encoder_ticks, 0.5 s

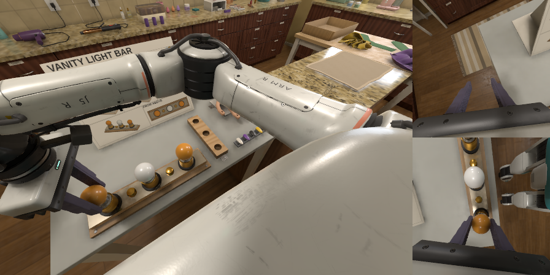R joints 91 -9 -86 82 -89 94 -163, 367 127 964, 0 0 -100, -96 27 0, 50. L joints 83 58 -74 94 -107 86 22, 570 358 989, 34 6 -94, -18 -97 -13, 57. Torso joints 370. Base. Head -32 52. Camera 134 -40 1332, 53 -33 -78, -53 -85 0
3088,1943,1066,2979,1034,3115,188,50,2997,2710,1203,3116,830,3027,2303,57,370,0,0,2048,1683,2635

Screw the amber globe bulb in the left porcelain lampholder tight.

3082,1943,1066,2978,1029,3114,884,46,2997,2711,1199,3116,829,3022,2303,57,372,0,0,2048,1683,2635
